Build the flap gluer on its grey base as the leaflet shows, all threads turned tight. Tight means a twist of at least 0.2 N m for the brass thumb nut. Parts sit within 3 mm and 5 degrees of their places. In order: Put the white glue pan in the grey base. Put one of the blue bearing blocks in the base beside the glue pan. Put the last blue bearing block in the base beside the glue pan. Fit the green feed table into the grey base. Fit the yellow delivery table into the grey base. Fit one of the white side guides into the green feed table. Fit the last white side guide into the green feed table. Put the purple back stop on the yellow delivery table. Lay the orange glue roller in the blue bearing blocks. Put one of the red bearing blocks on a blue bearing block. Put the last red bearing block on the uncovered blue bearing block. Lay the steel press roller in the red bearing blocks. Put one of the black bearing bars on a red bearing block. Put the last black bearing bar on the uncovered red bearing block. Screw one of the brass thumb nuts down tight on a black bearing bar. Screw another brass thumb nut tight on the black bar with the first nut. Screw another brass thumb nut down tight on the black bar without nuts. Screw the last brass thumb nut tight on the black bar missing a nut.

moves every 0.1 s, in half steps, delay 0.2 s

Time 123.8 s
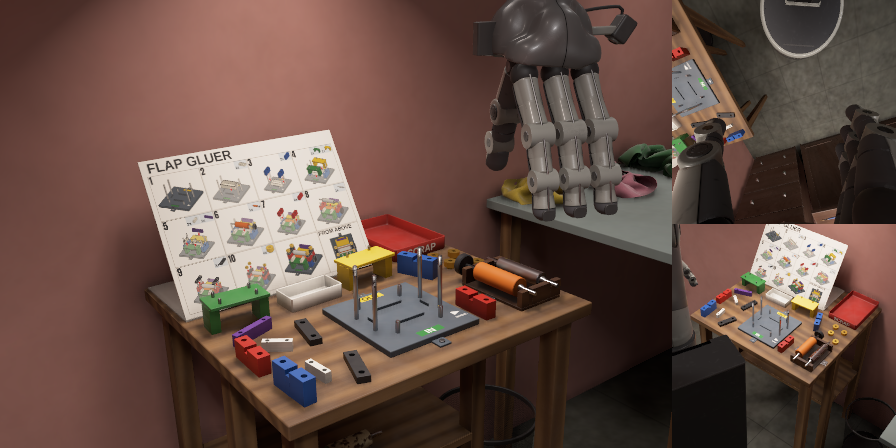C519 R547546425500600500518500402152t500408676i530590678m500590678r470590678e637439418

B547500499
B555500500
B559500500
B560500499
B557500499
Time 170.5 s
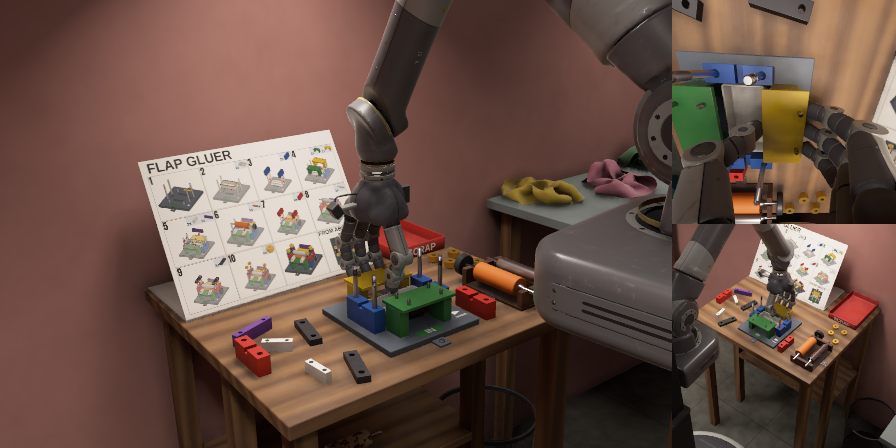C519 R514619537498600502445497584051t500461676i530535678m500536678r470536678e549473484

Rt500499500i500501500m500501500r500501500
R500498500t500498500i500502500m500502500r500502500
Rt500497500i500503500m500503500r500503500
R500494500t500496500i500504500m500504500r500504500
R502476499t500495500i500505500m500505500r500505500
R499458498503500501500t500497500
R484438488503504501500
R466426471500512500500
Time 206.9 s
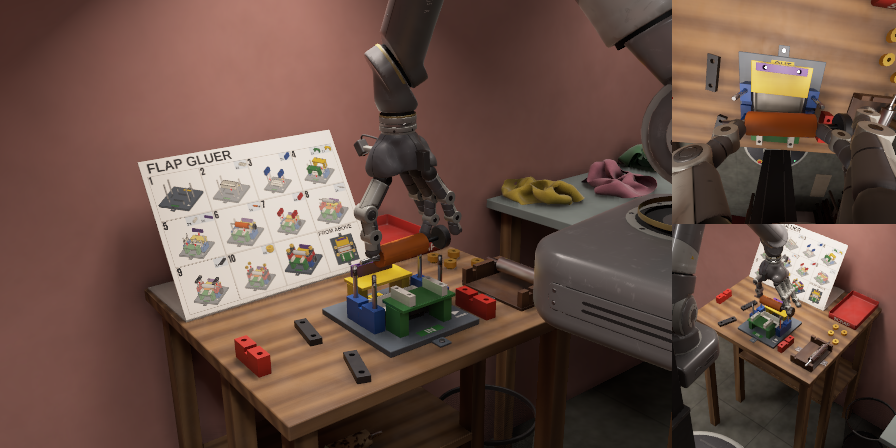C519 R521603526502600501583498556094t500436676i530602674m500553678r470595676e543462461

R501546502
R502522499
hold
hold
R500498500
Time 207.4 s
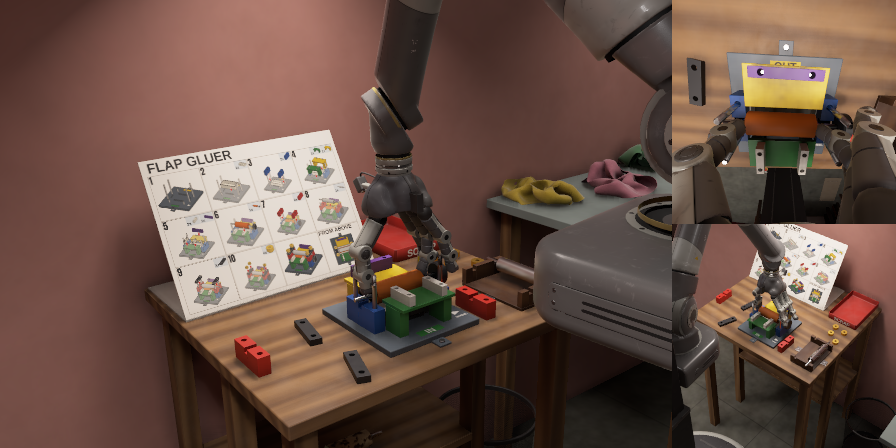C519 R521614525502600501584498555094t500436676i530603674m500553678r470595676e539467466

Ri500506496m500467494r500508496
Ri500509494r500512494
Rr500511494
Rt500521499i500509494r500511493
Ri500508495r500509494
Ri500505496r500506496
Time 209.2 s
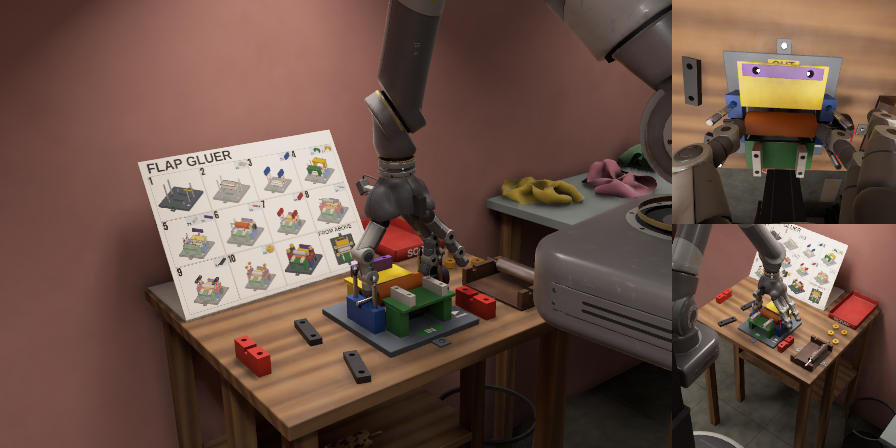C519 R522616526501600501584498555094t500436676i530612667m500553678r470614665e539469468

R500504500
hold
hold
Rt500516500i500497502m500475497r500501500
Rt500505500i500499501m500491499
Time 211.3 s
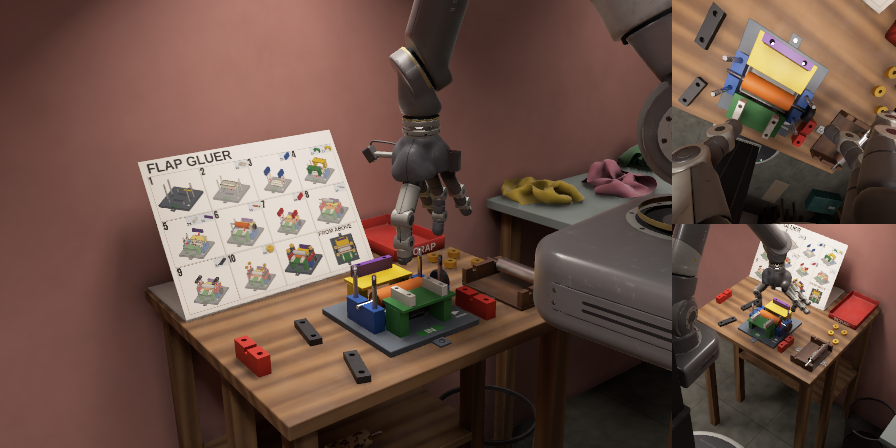C519 R536600528501600502534497594113t500430676i530620661m500567678r470625657e558456467

R565542510500410500500
R557548508500418500500
R539546504500446500500i500505496
R520536503500476500500
R507520501
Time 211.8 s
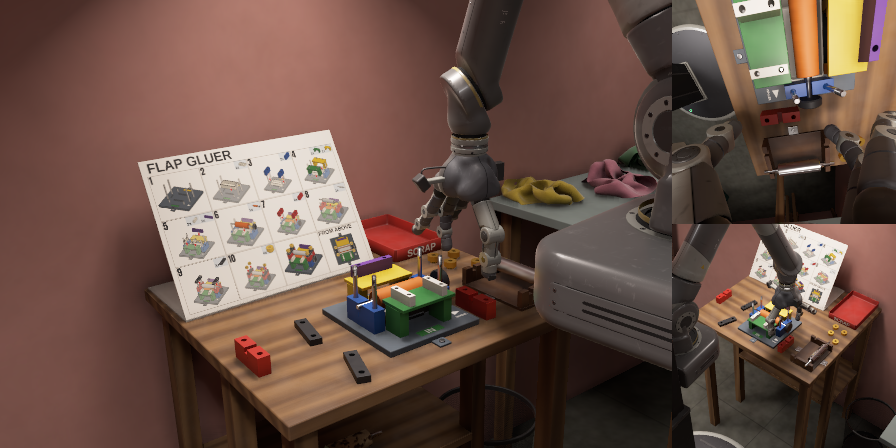C519 R554611530499600501453498588113t500430676i530621660m500567678r470625657e571459480

Ri500501499
hold
hold
R500506500t500505500m500496500
R500512500t500508500m500497500
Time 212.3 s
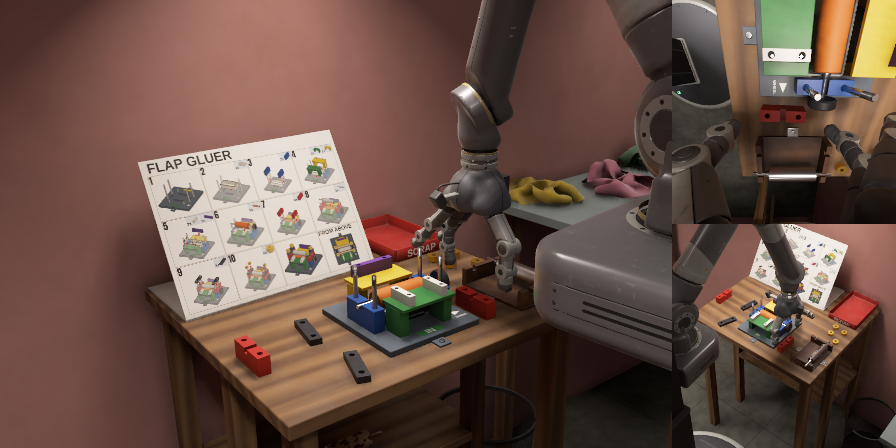C519 R555615530499600501448498585113t500430676i530625657m500567678r470625657e571461482

R500518500t500505501i500498502m500494501r500499501
R500522500t500501500i500499500m500497500r500499500
R500526500t500501500m500496500
R500526500t500502500m500497499r500501499
R500524500t500503500m500496500
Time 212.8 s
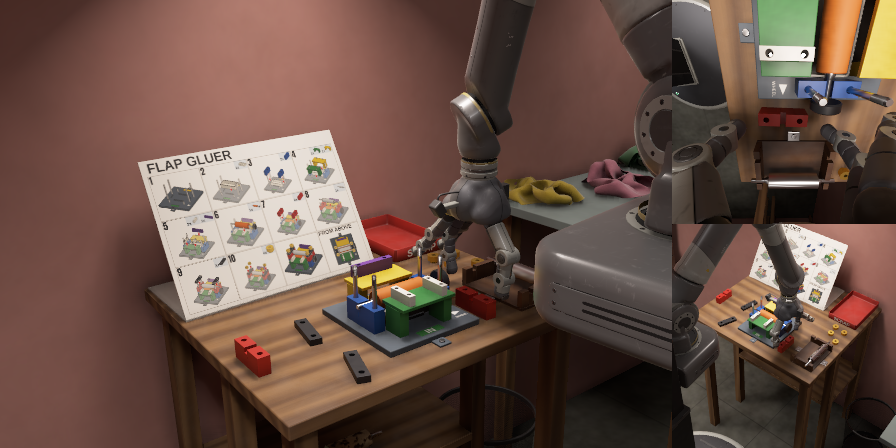C519 R555620530499600501448498585102t500436676i530621660m500561679r470621660e570464485

R502522499t500504500m500497500
R500518500t500504500r500503497
R499514498t500502500m500495500r500502498
R500512500t500507500i500502498m500486499r500499501
R500510500t500501500i500506495m500498500r500503497
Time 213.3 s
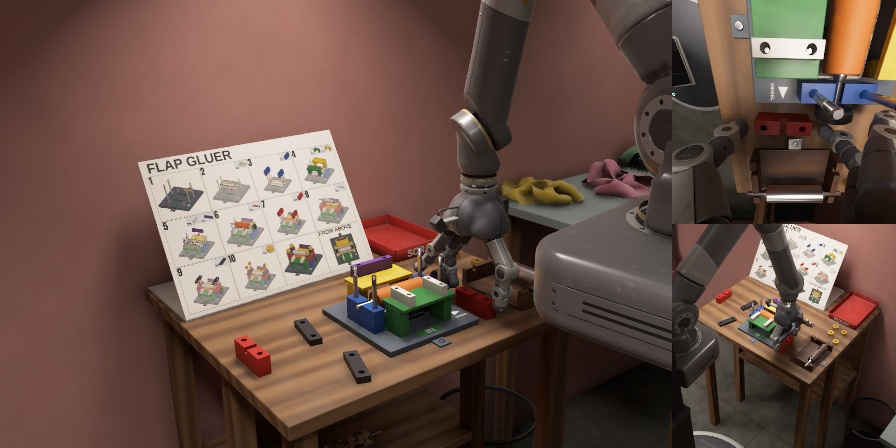C519 R555626530499600501448499585093t500440676i530619662m500556678r470622660e569468489

Rm500505500
Ri500505496
Ri500503497m500504500r500504496
hold
Rt500504500m500496500r500503497
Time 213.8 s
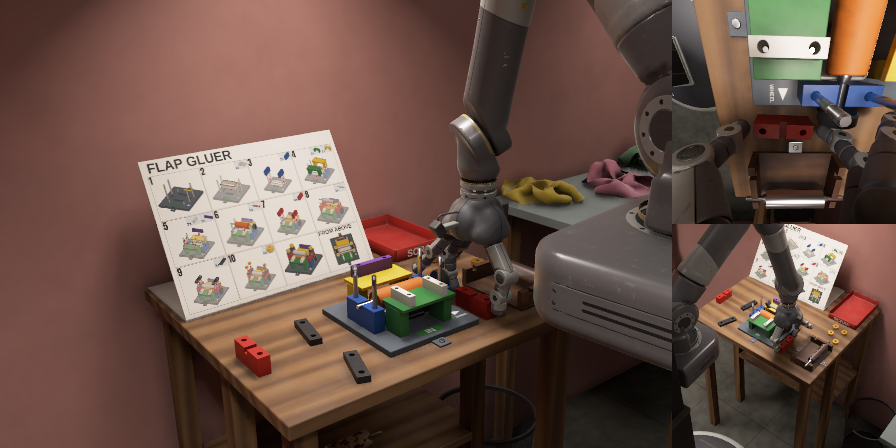C519 R555627530499600501448498585092t500441676i530623658m500556678r470621660e569469490

Rt500505500m500495500
Rm500495500
Rt500504500m500495500r500504496
Rt500504500m500495500
Rt500504500m500495500
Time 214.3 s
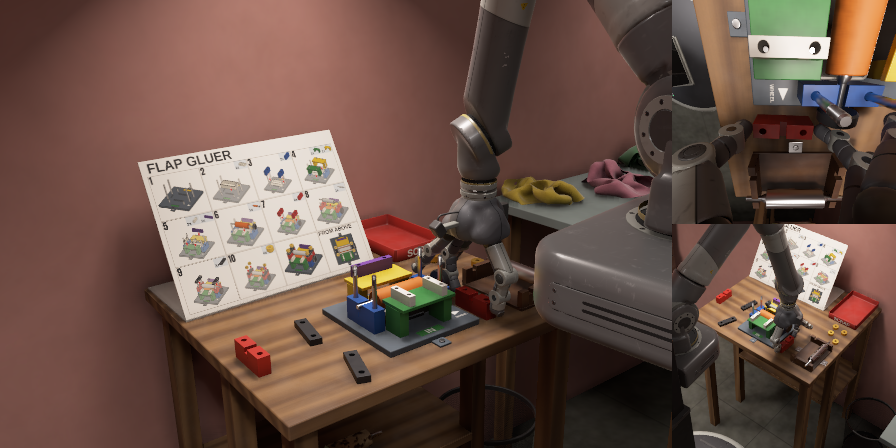C519 R555627530499600501448498585082t500446676i530625657m500551678r470620661e569469490

Rt500505500m500495500
Rt500502500i500499501
Rt500508499i500494505m500487498r500502499
Rt500514498i500493506m500478496r500498502
R500498500t500515498i500492506m500477496r500493505
R500486500t500517498i500492506m500476496r500492506
R500470500i500492506r500492506
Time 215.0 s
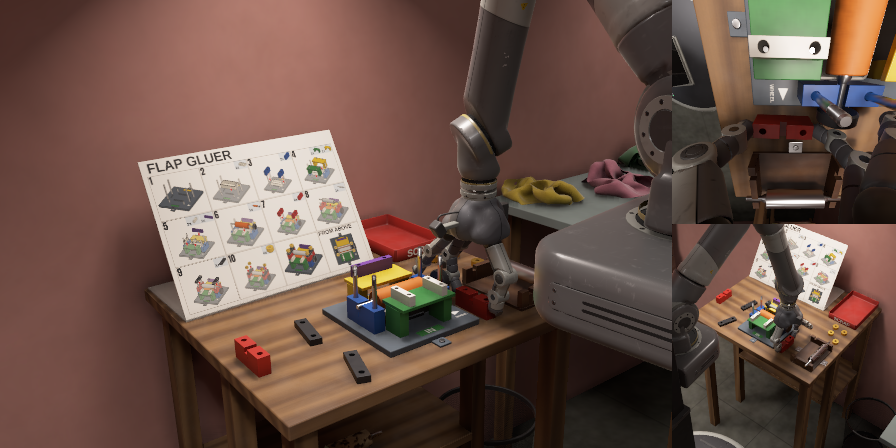C519 R555627530499600501448498585074t500449676i530619661m500547678r470619662e569469490

R498448501500498500500i500492505r500492505
R492432502i500492505r500492505
R480416504500498500500i500492505r500493504
R467406507500498500500i500492505r500493504
R449406512500498500500i500492504r500494503
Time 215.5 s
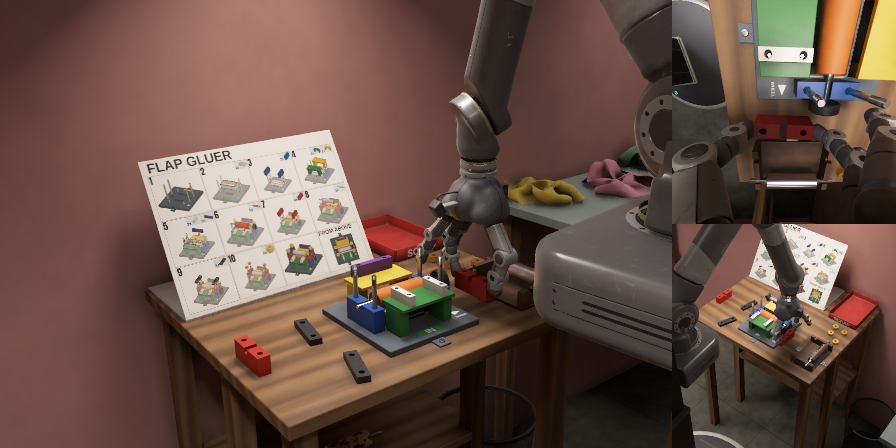C519 R554614531499600501447498585074t500449676i530607670m500547678r470606671e571459479

R437418514i500493503r500495502
R433450516499498498500i500495502r500496502
R441484514i500496502r500496502
R464512508
R486524503
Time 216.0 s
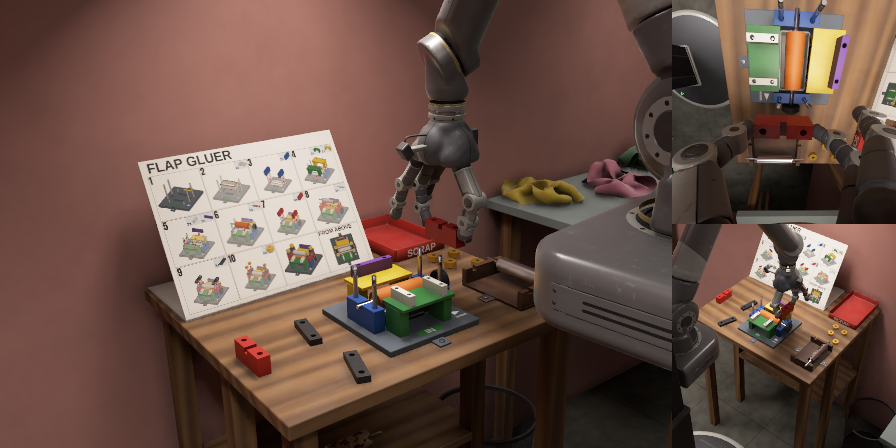C519 R539594534499600502445498584074t500449676i530596675m500547678r470598675e567455471

R498518501
hold
R500500500
hold
hold
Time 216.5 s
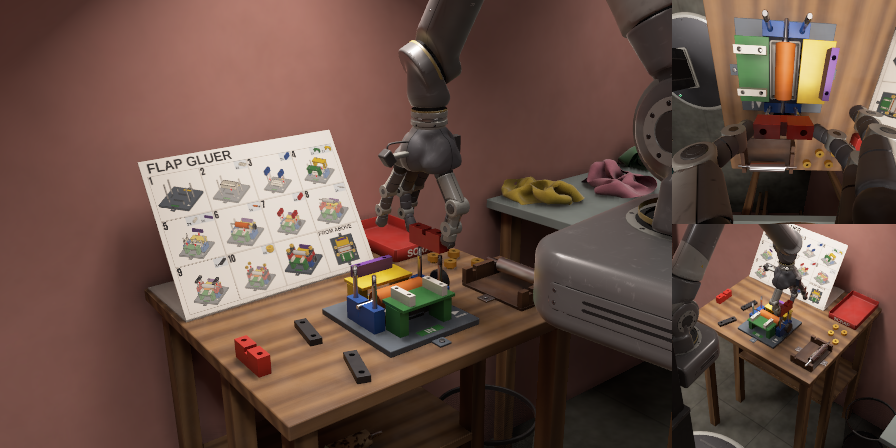C519 R535598535499600502445498584074t500450676i530594676m500547678r470596676e566457473

hold
hold
R503500501
hold
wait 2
R500502500
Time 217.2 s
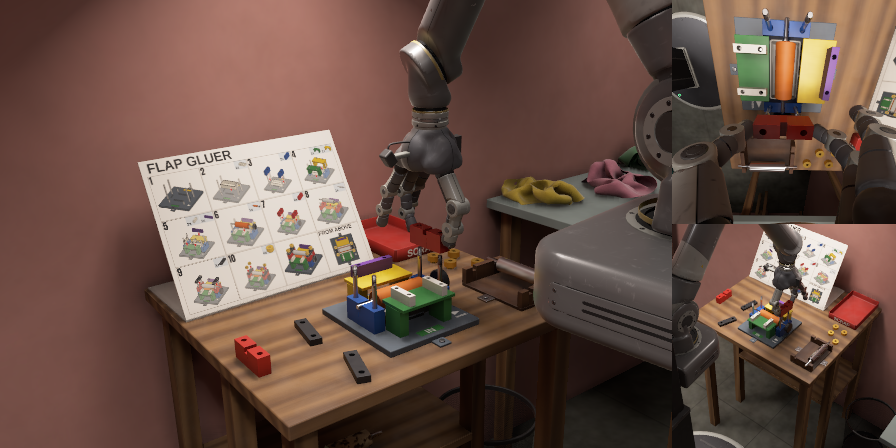C519 R536598535499600502445498584074t500449676i530594676m500547678r470596676e566457473

R500506500500502500500
R500508500
R500510500
R500510500
R500508500
R500504500
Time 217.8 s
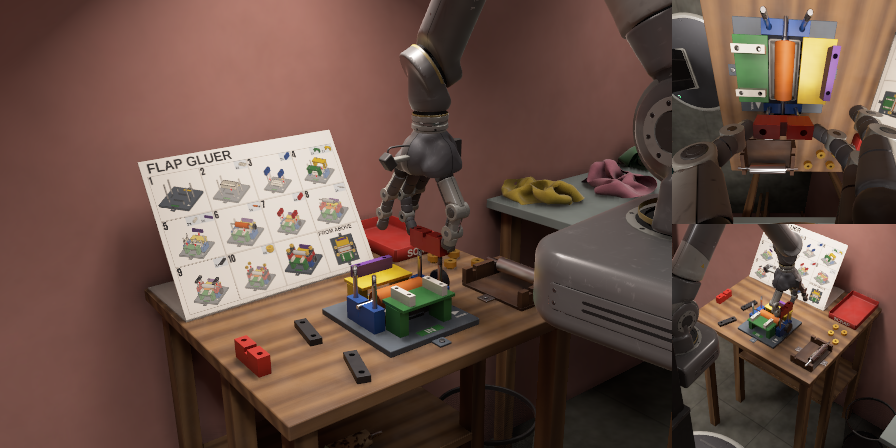C519 R536600535499600502446498584074t500449676i530594676m500547678r470596676e565458475

hold
hold
R500518500
R500538500
R500550500
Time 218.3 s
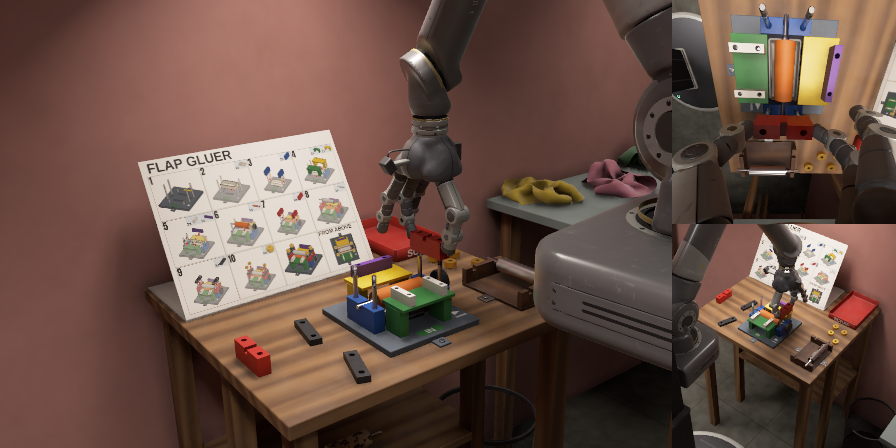C519 R536602535499600502446498584074t500449676i530594676m500547678r470596676e564459476

R500548500
R502538499501500502500
R502526499
R500512500
hold
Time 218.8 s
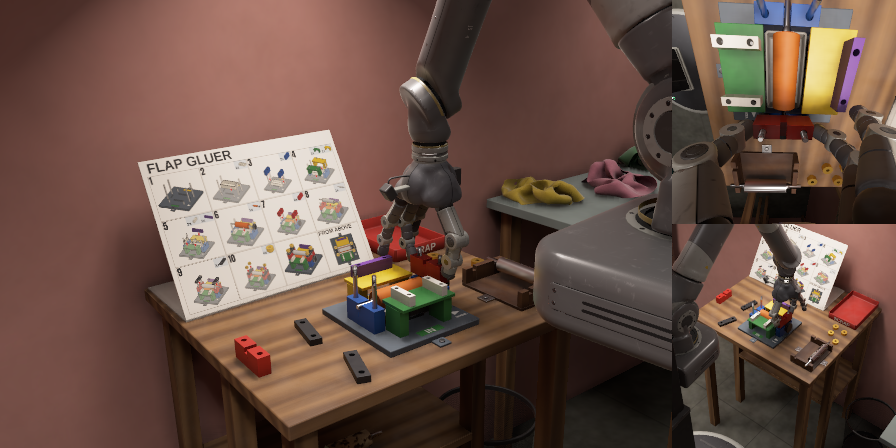C519 R536614535499600502446498584074t500449676i530594677m500547678r470596676e562465482

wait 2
Rt500508499m500487498
R500498500t500501500m500499500
Rt500499500m500501500
Rt500497500m500502500
Rt500496501m500503500
Rt500491501i500509496m500509500r500508496
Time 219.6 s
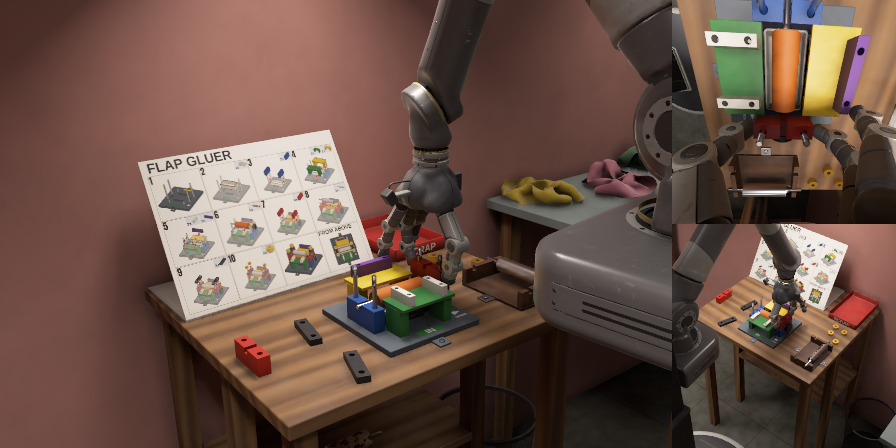C519 R536614535499600502446498584078t500448676i530594677m500549678r470596676e562465482

R500498500t500487500i500519490m500513500r500517490
R499492498i500522486m500510500r500522486
R495480496i500518487
R485468490t500498500i500512491r500512491
R460460476t500502500i500508494r500507494
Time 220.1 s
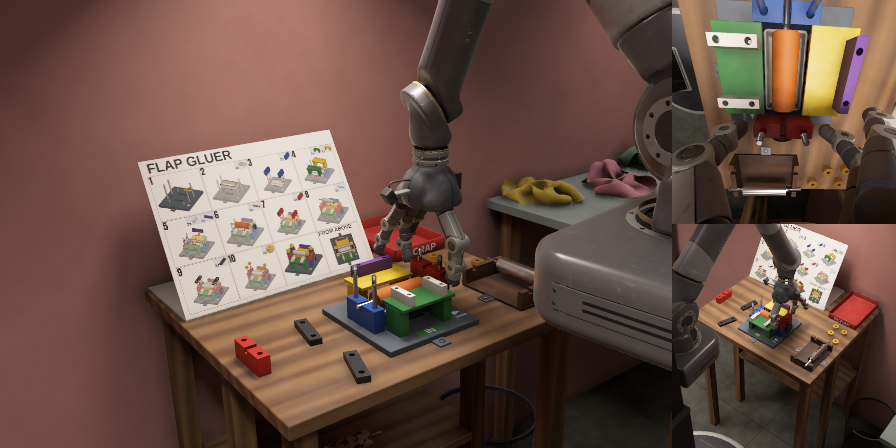C519 R536613535499600502446498584102t500435676i530614666m500561678r470614665e562463481

R435458460r500505496
R415464448
R405474443r500501499
R399484441i500501499
R398492439r500501499
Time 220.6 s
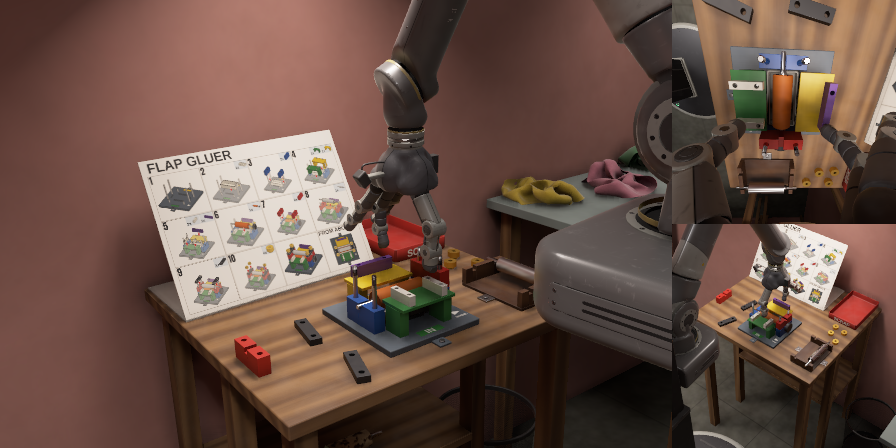C519 R519603525499600502446498584103t500436676i530624658m500562678r470625657e556459469

R397496440500498500500
R397500440r500504496
R396506438r500503497
R398514437
R401520440
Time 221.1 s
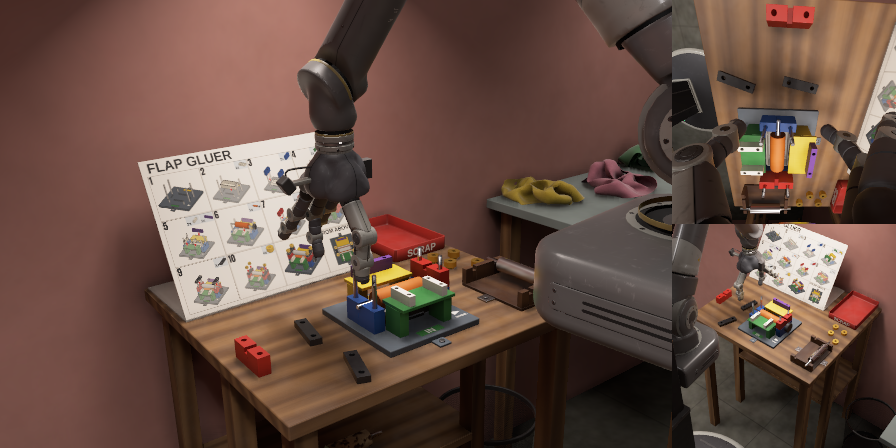C519 R491601508499600502446498584103t500436676i530624658m500562678r470623659e542462461

R405528443
R416542450
R432554459
R462552477499498503500
R487542493
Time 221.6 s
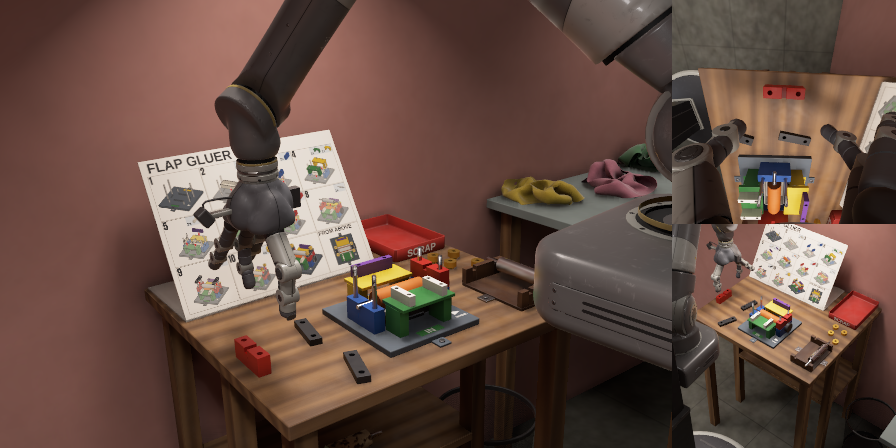C519 R465610492500600502446498584103t500436676i530624658m500562678r470623659e526474456

R501522502501500502500
R501506502
hold
hold
hold
